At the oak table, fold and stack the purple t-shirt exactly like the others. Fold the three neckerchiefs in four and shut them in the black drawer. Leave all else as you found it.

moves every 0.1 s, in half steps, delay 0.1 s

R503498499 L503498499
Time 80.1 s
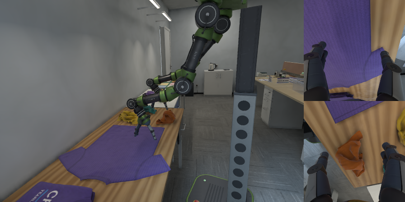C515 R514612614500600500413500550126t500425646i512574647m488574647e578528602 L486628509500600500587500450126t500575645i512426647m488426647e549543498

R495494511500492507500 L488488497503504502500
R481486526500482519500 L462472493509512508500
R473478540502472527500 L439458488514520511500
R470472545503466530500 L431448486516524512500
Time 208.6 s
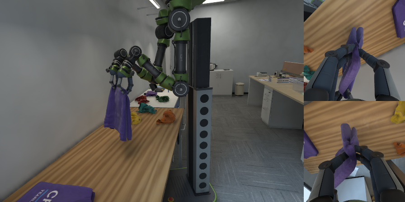C515 R440548548494600497546506589003t500484645i512504647m488504647e511545604 L463548502494600497418494443003t500515646i512495647m488495647e546549509

R552498542503514495500 L509496524502524497500
R549496538503514495500 L508498521502524497500
R547498534502512497500 L508498521502522497500
R545498530502510497500 L507498519502520497500
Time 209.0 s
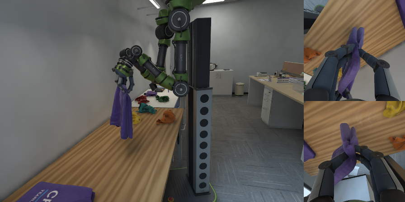C515 R448548555497600498553503585003t500484645i512504647m488504647e517547608 L464548506497600499411497455003t500515646i512495647m488495647e547549508

R541498528502510497500 L507496519501518498500
R539498524502510497500 L507496516501516498500
R534496521502508497500 L507498516501514498500
R529498518502508497500 L506498513499512497500
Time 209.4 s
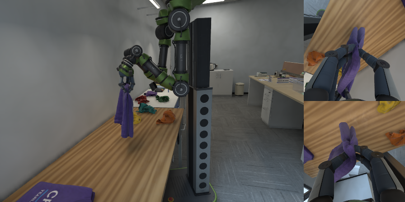C515 R455548559498600500558501581003t500484645i512504647m488504647e522548611 L465547509498600500406498465003t500515646i512495647m488495647e547549508

R522498514 L505498510499510497500
R520498510501504498500 L504498509501508498500
R516498508 L503498507501506498500
R511498505500502500500
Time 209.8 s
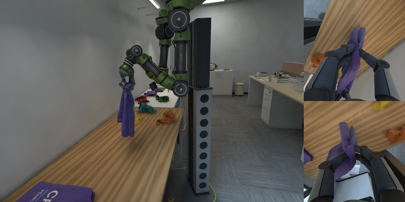C515 R459547561500600500561500580003t500484645i512504647m488504647e524548612 L465547511500600500404500470003t500515646i512495647m488495647e546549508

R507500504 L503498502500502500500
hold
hold
hold
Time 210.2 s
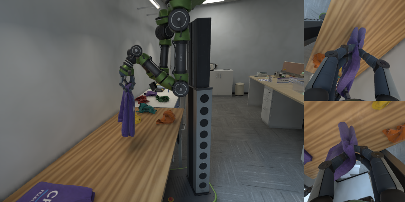C515 R460548562500600500561500579003t500484645i512504647m488504647e525548612 L465547511500600500404500472003t500515646i512495647m488495647e546549508

hold
hold
R503498499 L503498499
L504500498
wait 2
L502498501
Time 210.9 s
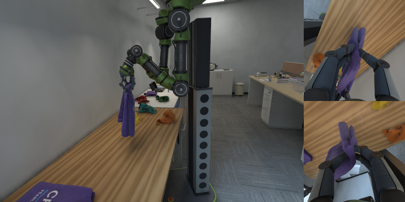C515 R460548562500600500561500579003t500484645i512504647m488504647e525548612 L465548511500600500404500472003t500515646i512495647m488495647e547549508

hold
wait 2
B500501500
B500505499
L503498499 B501510497
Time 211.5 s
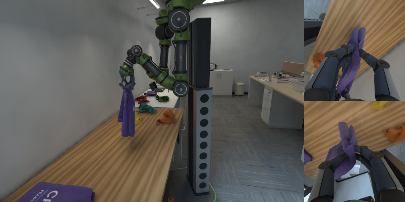C515 R460548562500600500561500579003t500484645i512504647m488504647e525548612 L465548511500600500404500472003t500515646i512495647m488495647e547549508

B501515495
B501521494
B501526494
B502531492
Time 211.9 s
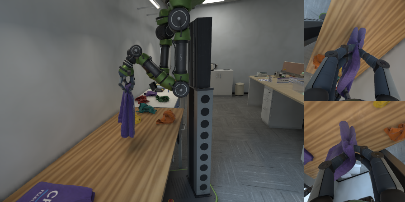C515 R460548556500600500562500578003t500484645i512504647m488504647e526548604 L465547505500600500404500473003t500515646i512495647m488495647e546549499

B503536491
B503540489
B503544488
B503548487
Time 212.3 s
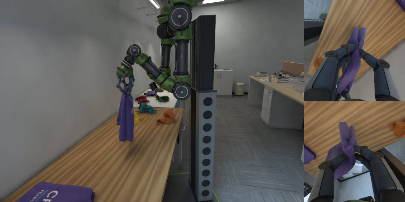C515 R460548543500600500564500576003t500484645i512504647m488504647e528548588 L464547492500600500403500476003t500515646i512495647m488495647e544549483

B503552486
B504555485
B504559485
B504561484
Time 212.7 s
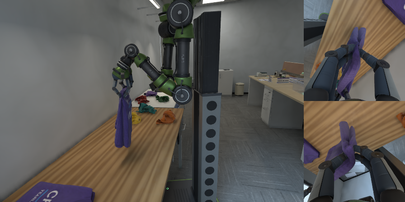C515 R460547524500600500568500574003t500484645i512504647m488504647e530548565 L461547473500600500402500480003t500515646i512495647m488495647e542549460

B505563483
B505565483
B505567483
B505568482
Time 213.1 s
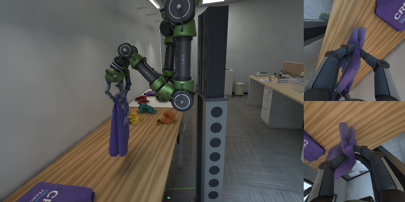C515 R459548501500600500571500570003t500484645i512504647m488504647e530548539 L457547450500600500401500485003t500515646i512495647m488495647e537549433

B505569481
B505570481
B505569482
B505568482
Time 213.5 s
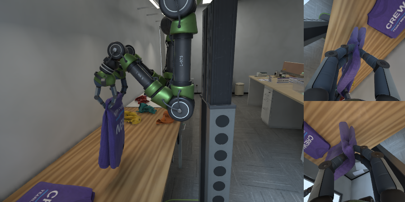C515 R456548477500600500575500566003t500484645i512504647m488504647e530548510 L452547426500600500400500491003t500515646i512495647m488495647e530549404

B505568482
B505567482
B505564483
B504562484
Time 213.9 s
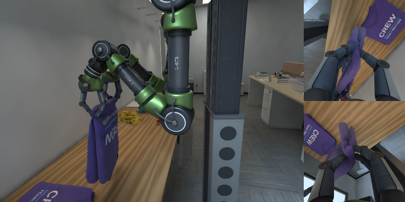C515 R452548453500600500579500562003t500484645i512504647m488504647e527548483 L445548402500600501400500496003t500515646i512495647m488495647e522549377

B504560484
B504557485
B504553486
B503550487
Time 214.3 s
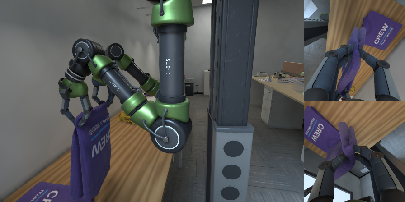C515 R448548432500600500581500558003t500484645i512504647m488504647e524548460 L439547382500600501400500501003t500515646i512495647m488495647e515549354

B503547487
B503542488
B503538490
B502533492
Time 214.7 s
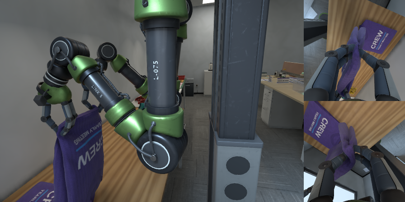C515 R444548417500600501583500555003t500484645i512504647m488504647e522548443 L433548367500600501400500504003t500515646i512495647m488495647e508549337

B502528493
B501523494
B501518495
B501513496
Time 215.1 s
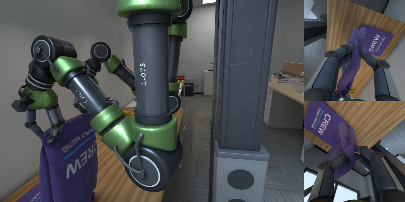C515 R441548408500600500585500553003t500484645i512504647m488504647e520548433 L429548358500600501400500506003t500515646i512495647m488495647e504549328

B501508498
hold
hold
hold
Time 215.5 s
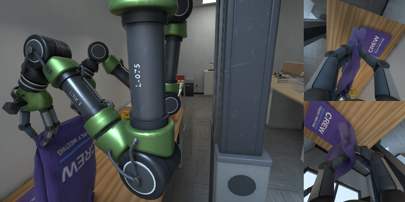C515 R440548406500600500585500553003t500484645i512504647m488504647e519548431 L428548356500600501400500507003t500515646i512495647m488495647e503549326

hold
hold
hold
hold
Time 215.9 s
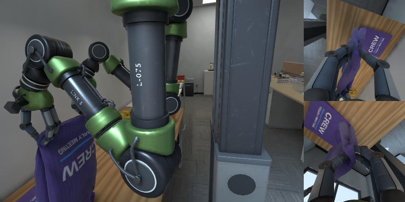C515 R441548406500600500585500553003t500484645i512504647m488504647e519548431 L428547357500600500400500507003t500515646i512495647m488495647e503549326

hold
hold
hold
hold
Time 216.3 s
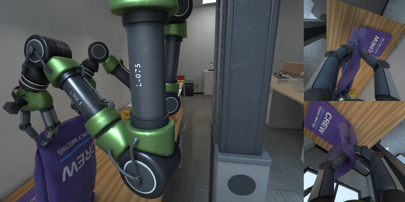C515 R440548406500600500585500553003t500484645i512504647m488504647e519548431 L428548357500600500400500507003t500515646i512495647m488495647e503549326

hold
hold
hold
hold
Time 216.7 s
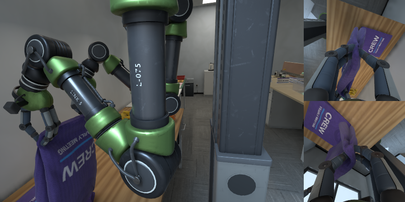C515 R440548406500600500585500553003t500484645i512504647m488504647e519548431 L428547357500600500400500507003t500515646i512495647m488495647e503549326

R498506496 L498506496
R493514493500498500500 L493514493
R487520490 L490520489
R486522489 L489522488
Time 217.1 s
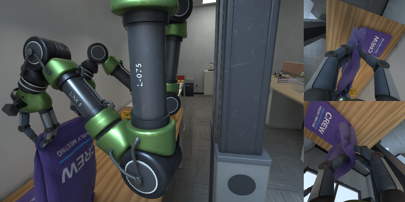C515 R439550405500600500584500554003t500484645i512504647m488504647e519548431 L427549356500600500400500507003t500515646i512495647m488495647e504549326

R486520489500498500500 L487522487
R487520490 L487522487
R489522495 L488522493
R489524498 L489524498
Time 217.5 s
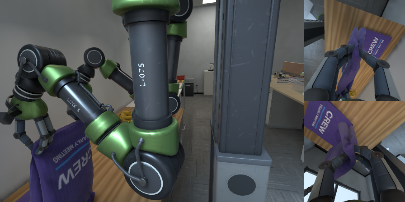C515 R436553403500600500584499554003t500484645i512504647m488504647e519548431 L424554354500600500400500507003t500515646i512495647m488495647e506549325

R489526503 L489524503
R491526504 L488526504
R490526505499502502500 L489526503
R488524504 L489524503
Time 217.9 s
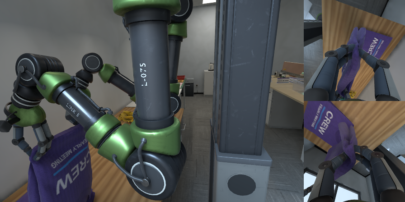C515 R434558404500600500584500554003t500484645i512504647m488504647e520548431 L422558354500600500400500507003t500515646i512495647m488495647e506549325

R483522504500504500500 L485522505
R480518506500504500500 L480518506
R474516507500504500500 L474516507
R471514508500504500500 L471514508
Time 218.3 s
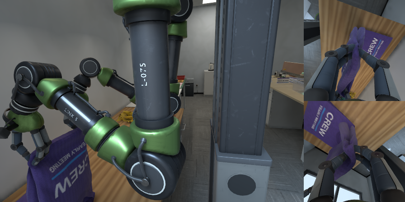C515 R430562405500600500585500552003t500484645i512504647m488504647e519548431 L418562355500600500400500507003t500515646i512495647m488495647e505549325

R471514508500504500500 L470512507
R472514506 L472514506
R472518506501504503500 L472516506
R471520508501506503500 L471520508
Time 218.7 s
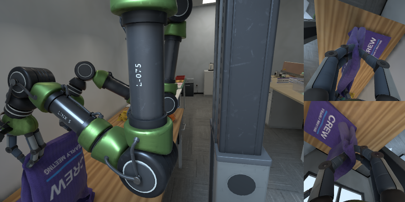C515 R425565406501600500586499551003t500484645i512504647m488504647e516548431 L413565356500600500400500507003t500515646i512495647m488495647e502549327

R470522510 L470524507
R470524510500506500500 L470524507
R469526509 L469526509
R470526507500504500500 L469526509499502502500
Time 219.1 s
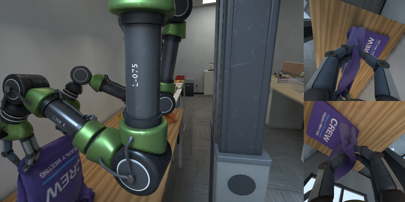C515 R420569408500600500588500548003t500484645i512504647m488504647e513547430 L407569358500600500400500507003t500515646i512495647m488495647e498549328

R470524507500504500500 L469526509
R471524508500506500500 L470524507
R470526510 L471524508500502500500
R470526510501506503500 L471524508
